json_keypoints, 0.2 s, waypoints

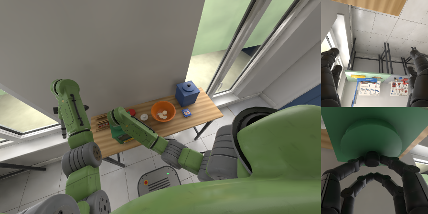R 526 138 224, 50 22 -84, -37 93 2, 22, tips 18 -22 146, 18 15 147, -18 4 146, -18 -7 146. L 521 383 318, -11 50 -86, -98 -20 1, 126, tips 18 73 147, 18 -72 147, -18 -73 147, -18 74 147. Base. Head -19 55. Camera 102 -22 870, 54 -19 -82, -33 -95 0
{"right": {"points": [466.5, 111.7, 324.2, 534.1, 118.8, 223.1, 518.8, 157.4, 224.1], "thumb": [18.4, -22.5, 146.4], "index": [18.4, 15.1, 147.1], "middle": [-18.4, 4.1, 146.4], "ring": [-18.4, -6.8, 146.0]}, "left": {"points": [533.6, 323.4, 421.2, 449.0, 368.7, 318.6, 592.2, 397.7, 317.4], "thumb": [18.1, 72.9, 146.9], "index": [18.4, -72.5, 146.6], "middle": [-18.4, -73.0, 146.6], "ring": [-18.4, 73.6, 146.8]}, "base": [0.0, 0.0, 0.000], "head": [-0.332, 0.960]}

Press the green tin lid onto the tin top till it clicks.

{"right": {"points": [465.2, 113.9, 317.7, 530.8, 126.5, 217.1, 521.0, 151.2, 217.3], "thumb": [18.4, -10.7, 142.4], "index": [18.4, -3.1, 139.6], "middle": [-18.4, -11.0, 138.7], "ring": [-18.4, 8.3, 138.5]}, "left": {"points": [533.7, 323.2, 421.0, 449.1, 368.7, 318.5, 592.3, 397.7, 317.3], "thumb": [18.1, 72.8, 147.0], "index": [18.4, -72.6, 146.5], "middle": [-18.4, -73.5, 147.0], "ring": [-18.4, 73.5, 146.8]}, "base": [0.0, -0.2, 0.000]}
